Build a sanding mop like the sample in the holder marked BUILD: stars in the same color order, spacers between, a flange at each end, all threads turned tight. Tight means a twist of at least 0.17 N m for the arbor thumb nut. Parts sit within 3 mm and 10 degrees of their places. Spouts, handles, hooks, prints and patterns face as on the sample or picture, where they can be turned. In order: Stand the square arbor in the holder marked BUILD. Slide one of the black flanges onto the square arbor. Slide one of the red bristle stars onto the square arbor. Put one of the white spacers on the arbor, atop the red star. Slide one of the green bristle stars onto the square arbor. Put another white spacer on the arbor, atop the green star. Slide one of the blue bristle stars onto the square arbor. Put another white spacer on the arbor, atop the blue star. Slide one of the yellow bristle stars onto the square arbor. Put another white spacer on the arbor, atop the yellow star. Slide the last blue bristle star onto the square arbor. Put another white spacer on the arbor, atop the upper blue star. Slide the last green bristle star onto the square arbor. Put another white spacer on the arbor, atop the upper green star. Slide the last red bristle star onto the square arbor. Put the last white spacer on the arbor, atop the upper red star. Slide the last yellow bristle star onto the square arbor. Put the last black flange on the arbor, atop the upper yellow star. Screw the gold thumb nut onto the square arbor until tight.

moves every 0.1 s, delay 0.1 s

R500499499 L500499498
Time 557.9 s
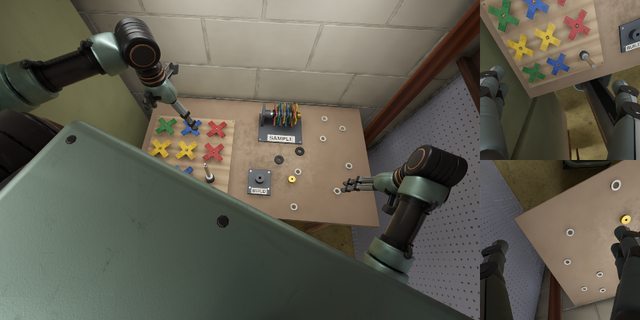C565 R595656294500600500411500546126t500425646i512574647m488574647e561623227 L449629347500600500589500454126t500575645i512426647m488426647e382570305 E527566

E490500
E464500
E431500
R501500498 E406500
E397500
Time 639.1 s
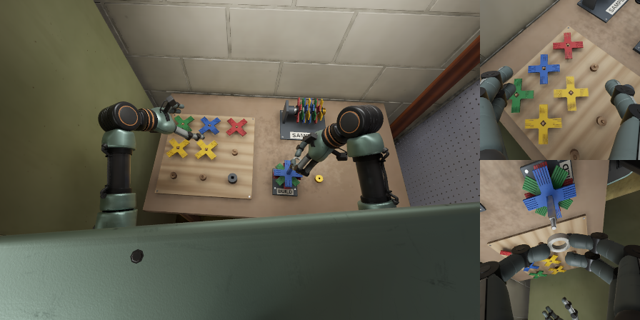C565 R541652322461592501473489404018t500480630i512518631m488513630e576622247 L456648356551573546560508421114t500566646i512435647m488435647e430623252 E496566

Rt500501499m500501500
hold
hold
hold
Rt500502499
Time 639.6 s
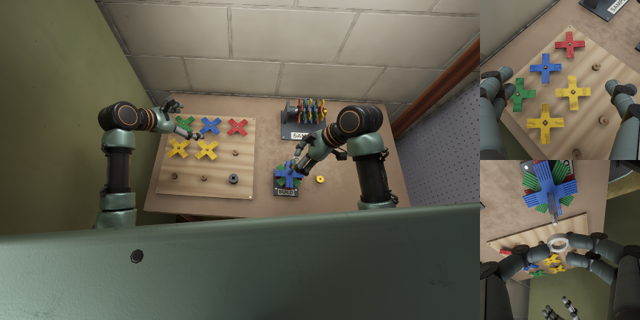C566 R541652322460592500473489404018t500480630i512517631m488514630e578622247 L456649355551573545560507421114t500566646i512435647m488435647e432623251 E496566

R500502499m500499500 L498502499
R501510500 L494509500
R502517499 L489519499
R502520499 L483531498
R500521499 L478540497
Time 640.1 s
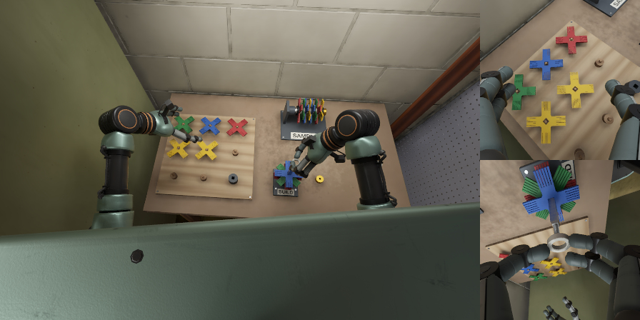C565 R542657322460592500473489404018t500480630i512517631m488513630e578622245 L453655355551573545560507421114t500566646i512435647m488435647e429622250 E496566

R500522499 L476545497
R500524499m500501500 L475545497
R500531499 L475545497500501500500
R499534499 L479538498
R500529499 L485527498
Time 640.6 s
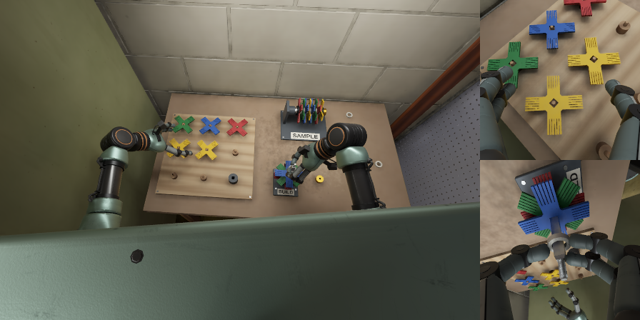C565 R542670322460592500473489404018t500480630i512517631m488513630e575622243 L442677355552573545560507420114t500566646i512435647m488435647e421621250 E496566

R500521499m500499500 L491517498
R500509499 L496506499
hold
hold
R501500499 L500505499
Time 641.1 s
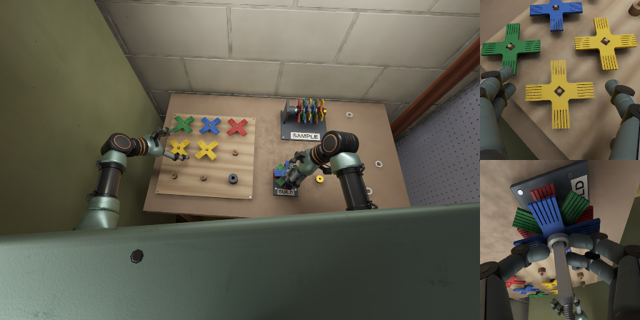C565 R542679322460592500473489404018t500480630i512517631m488513630e572623242 L437686354551573545560507420114t500566646i512435647m488435647e419620253 E496566

R500501499t500501500i500499500 L500512499
R500501499t500499500i500501500m500501500 L500514500500499500500
R500499500t500498500i500502500m500502500 L500513499t500495500i500504500m500504500
R500491499t500496500i500504500m500504500 L500507499t500488500i500512500m500512500
R500481499t500495500i500505500m500506500 L500501500t500488500i500512500
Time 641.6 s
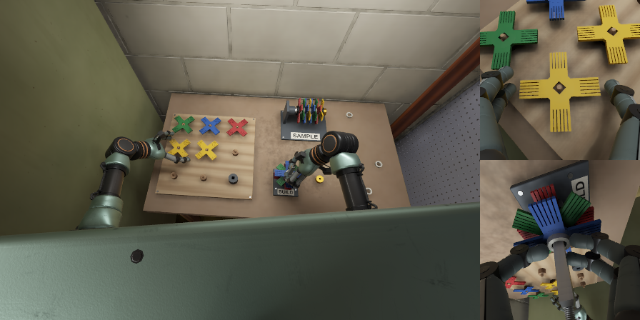C565 R542679322460592500473489404020t500479630i512519631m488514630e572623242 L437692354551573545560507420109t500564646i512437647m488437647e420620255 E496566

R501466499500502499500t500495499i500506499m500511500 Lt500491500i500512500m500511500
R500454499500504499500 Lt500504500i500499500m500501500
R499449502500504500500t500498500 Lt500501501i500499501m500504501
R497452507499504500500 Lt500496501i500501500m500506501
R493464519499505500500 Lt500492502i500504501
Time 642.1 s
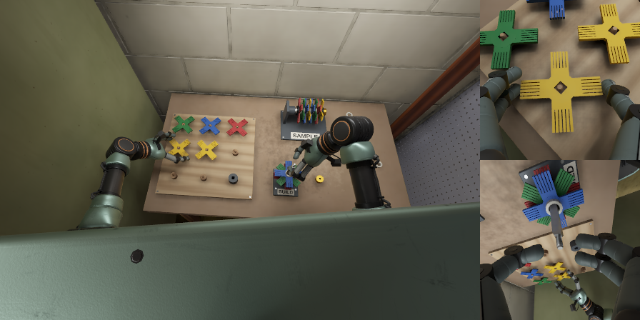C565 R542658323462592503468489406034t500473629i512525630m488525630e575622244 L436692355551573545560507420099t500560646i512446647m488444647e421620255 E496566

R489482529500505500500 Lt500490501i500508500m500509500
R489496528500504500500 Lt500490500m500510500
R492503519
R496503509 Lt500491500i500503500m500513501
L501499498
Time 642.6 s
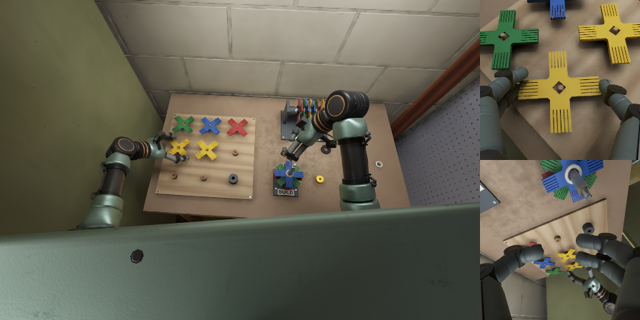C566 R537652334462592504462489408035t500473630i512525630m488525630e568623256 L437692354551573545560507420091t500557646i512453647m488443646e421620255 E496566

hold
hold
hold
L500497500
L500490499
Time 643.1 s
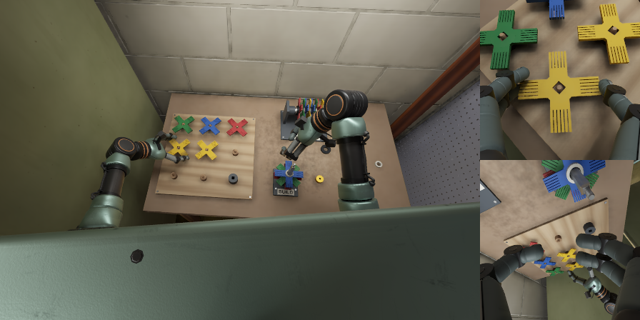C565 R537653335462592505462489408035t500473630i512525630m488525630e567623257 L437692354551573545560507420091t500557646i512455647m488443646e421620255 E496566

L501481497500499500500
L504471487501496500500
L508464475501492500500
L511460467500489500500
L513458463500488500500
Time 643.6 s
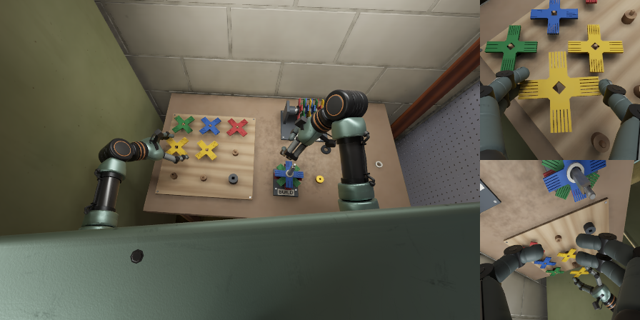C566 R537653335462592505462489408035t500473630i512525630m488525630e567623257 L439678347547573549567507426091t500557646i512455647m488443646e420621243 E496566

L514459462500487500500
L515459462500486500500
L514459463501487499500
L513461465501488499500
L510469472500491500500
